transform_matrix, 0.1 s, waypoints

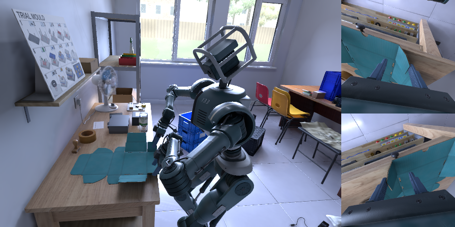R 346 -158 57, 40 19 -90, -1 98 20, 58. L 344 73 54, 42 -15 -90, -2 98 -18, 58. Base. Camera 370 893 703, -10 -92 -38, -99 9 6
right matrix: -0.918 -0.011 0.396 0.346 0.069 0.980 0.188 -0.158 -0.390 0.200 -0.899 0.057; gripper: 0.058
left matrix: -0.909 -0.020 0.416 0.344 -0.092 0.984 -0.153 0.073 -0.407 -0.177 -0.896 0.054; gripper: 0.058
base: 0.000 0.000 0.000

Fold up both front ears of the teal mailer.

right matrix: -0.918 -0.027 0.395 0.348 0.042 0.985 0.166 -0.138 -0.394 0.169 -0.904 0.067; gripper: 0.042
left matrix: -0.909 -0.015 0.416 0.342 -0.087 0.984 -0.154 0.053 -0.407 -0.177 -0.896 0.064; gripper: 0.043
